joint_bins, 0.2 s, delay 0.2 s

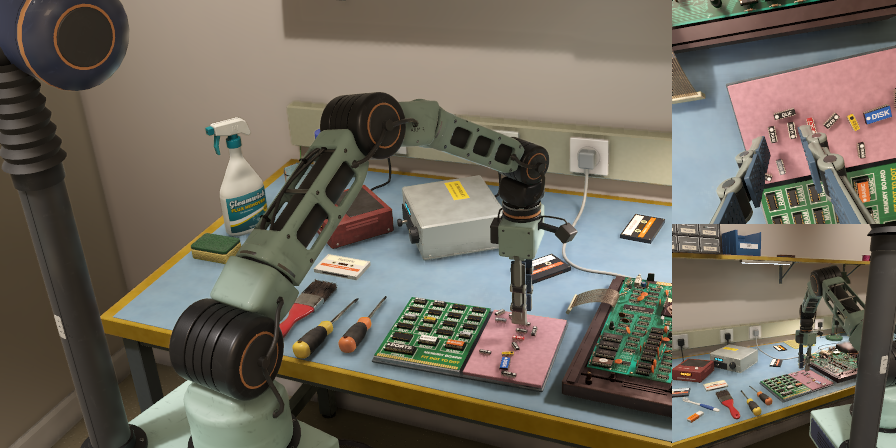R joints -4 56 -17 69 17 58 56, 646 -61 886, -1 0 -100, -95 -31 1, 35. Torso joints 377. Base. Camera -585 -769 1815, 65 60 -46, 63 -77 -10

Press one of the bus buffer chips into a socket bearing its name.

129 130 128 127 127 127 125 65 128 128 128 128
